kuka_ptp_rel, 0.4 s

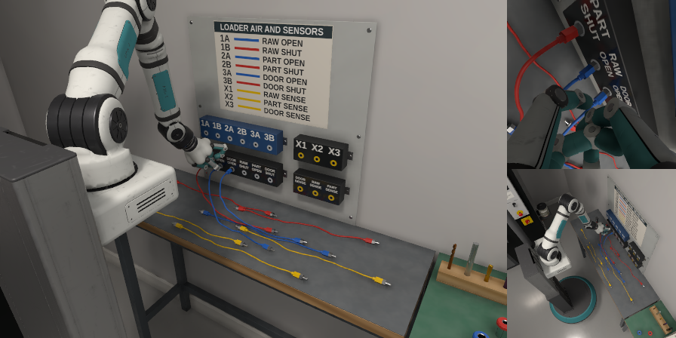R joints -27 49 116 49 -29 55, 609 176 1031, 64 -9 -76, 11 -97 20, 19, tips 0 -12 143, -13 4 120, 15 22 108, -9 11 147, 20 7 92. Torso joints 933. Base. Camera -322 -642 1646, 73 51 -46, 56 -83 -4

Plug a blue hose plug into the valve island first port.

PTP_REL {A1 -0.65, A2 -0.94, A3 3.41, A4 14.95, A5 -5.79, A6 0.67}
GRIP(20.9)
SET_thumb({thumb_x 0.0, thumb_y -1.1, thumb_z 1.1})
